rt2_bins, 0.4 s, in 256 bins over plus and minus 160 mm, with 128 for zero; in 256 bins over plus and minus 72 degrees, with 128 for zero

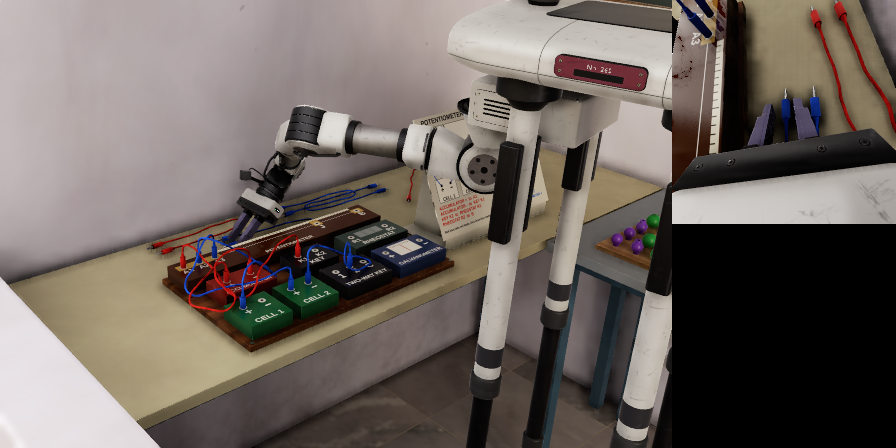R 842 67 819, 12 72 -68, 99 -16 0, 27. Base. Camera -393 1315 1676, 54 -72 -42, -79 -61 3

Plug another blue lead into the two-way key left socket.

0 128 128 123 128 128 128 192 128 128 128
